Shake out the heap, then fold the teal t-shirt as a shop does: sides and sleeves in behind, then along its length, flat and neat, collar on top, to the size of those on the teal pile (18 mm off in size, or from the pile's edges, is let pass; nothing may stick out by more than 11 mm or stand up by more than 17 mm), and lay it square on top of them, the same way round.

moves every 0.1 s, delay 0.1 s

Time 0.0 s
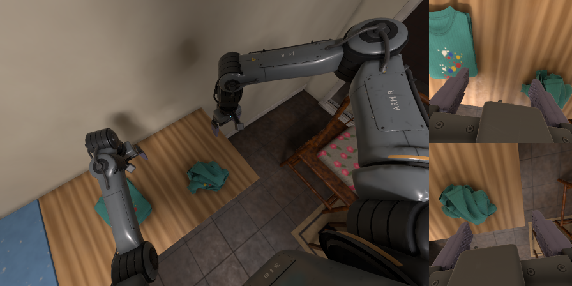C564 R512654341500600500582500558094e578557329 L415668305500600500582500558094e449634223 E465565

hold
B503495500
B509484500
B516471500
B521461500
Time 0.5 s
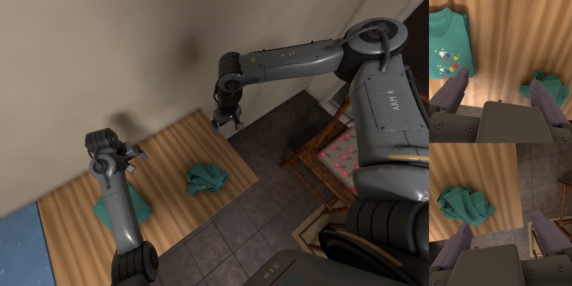C564 R511654341500600500582500558094e578557330 L415668304500600500582500558094e449634223 E465565

B523458500
B520463500
B514475501
hold
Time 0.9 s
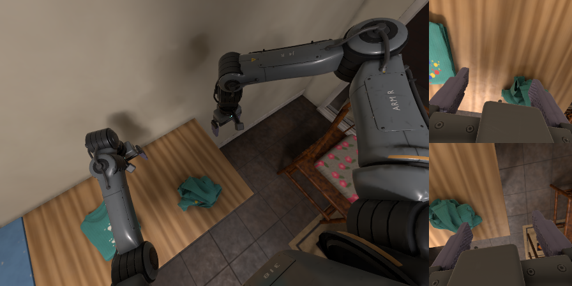C564 R512654341500600500582500558094e578557329 L416668305500600500582500558094e449634223 E465565

hold
hold
hold
hold
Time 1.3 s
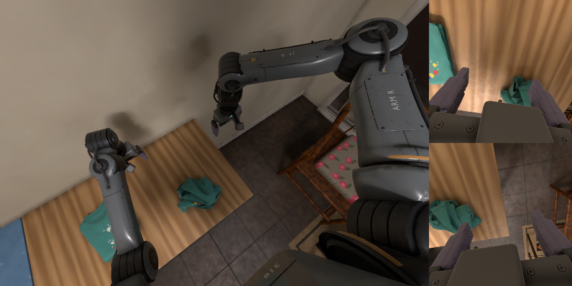C564 R512654341500600500582500558094e578557329 L415668305500600500582500558094e449634223 E465565

hold
E502500
E519501
E548502
E580503
